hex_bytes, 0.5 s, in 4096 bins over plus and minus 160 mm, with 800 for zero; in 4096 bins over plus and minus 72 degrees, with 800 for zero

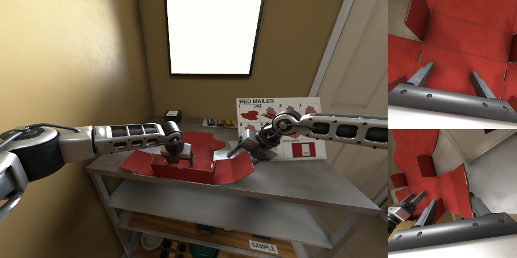R 173 314 394, -39 86 32, 88 46 -16, 73. L -59 378 457, 8 90 42, 98 0 -18, 89. Base. Camera 1256, 0 43 90, 100 0 0

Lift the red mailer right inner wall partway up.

7D36868A284C7FB8165668008008008008008002FB800800800
